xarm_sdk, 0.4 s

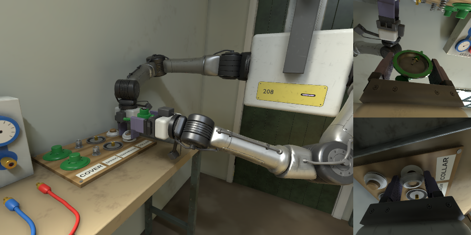R 383 -509 40, 0 0 -100, -4 100 0, 53. L 457 -356 140, 5 -100 0, 100 5 0, 78. Base. Camera 842 -5 294, -82 -51 -27, -53 84 4
right.set_servo_cartesian([382.6, -508.7, 39.9, -180.0, 0.0, -177.5])
right.set_gripper_position(479)
left.set_servo_cartesian([457.4, -355.8, 140.4, -30.1, 89.7, -117.2])
left.set_gripper_position(706)
base.move(0.0, 0.0, 0.0)

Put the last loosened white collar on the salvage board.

right.set_servo_cartesian([382.3, -507.8, 25.8, -180.1, 0.1, -177.4])
right.set_gripper_position(577)
left.set_servo_cartesian([457.2, -354.6, 140.2, -33.1, 89.7, -120.2])
left.set_gripper_position(617)
